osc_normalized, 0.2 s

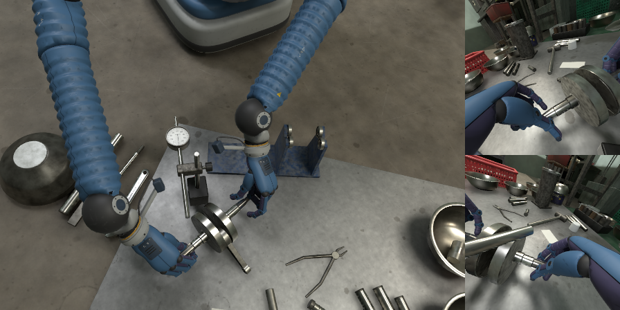R 832 -517 51, -4 41 -91, 99 10 0, 2, tips 15 37 145, 23 60 143, 6 48 142, -10 49 138. L 803 -337 52, 8 -39 -92, -98 -21 0, 29, tips 16 -10 144, 15 -72 142, 6 -35 80, -9 -32 71. Camera 1029 -570 865, -39 30 -87, 49 87 8

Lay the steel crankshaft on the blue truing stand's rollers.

[0.000, 0.000, 0.000, 0.000, 0.000, 0.000, 0.99, 0.000, 0.000, 0.000, 0.000, 0.000, 0.000, 0.000, 0.000, 0.000, 0.000, 0.000, 0.000, 0.000, 0.000, 0.003, 0.000, 0.000, 0.000, 0.53, 0.000, 0.000, 0.000, 0.000, 0.000, 0.000, 0.000, 0.000, 0.000, 0.000, 0.000, 0.000]
